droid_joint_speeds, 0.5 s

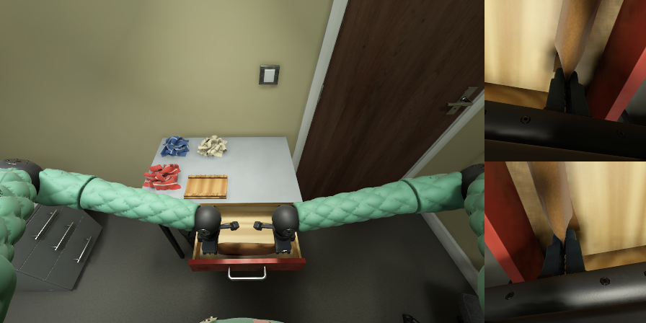R joints 65 46 -112 129 50 -74 2, 434 -136 746, -1 -1 -100, 100 2 -1, 4. L joints 65 42 -112 129 50 -74 6, 431 107 747, -2 0 -100, -100 0 2, 4. Torso joints 759. Base. Head 0 46. Camera 143 0 1519, 69 0 -72, 0 -100 0

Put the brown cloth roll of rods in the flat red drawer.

[0.01, -0.02, 0.03, -0.12, 0.48, 0.04, -0.23, 0.95, 0.00, -0.01, 0.04, -0.12, 0.46, 0.05, -0.23, 1.00, -0.002, 0.000, 0.000, 0.000, 0.00, 0.00]
